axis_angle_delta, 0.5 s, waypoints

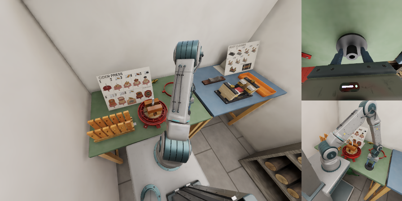R 330 -294 29, -31 1 -95, -3 -100 0, 55. Base. Camera -6 126 763, 57 -19 -80, -32 -95 0

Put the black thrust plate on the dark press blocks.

position: 0.0 0.0 0.6; rotation: -0.50 0.87 0.06 0.7; gripper: 0.0
base: 0.0 0.0 0.0
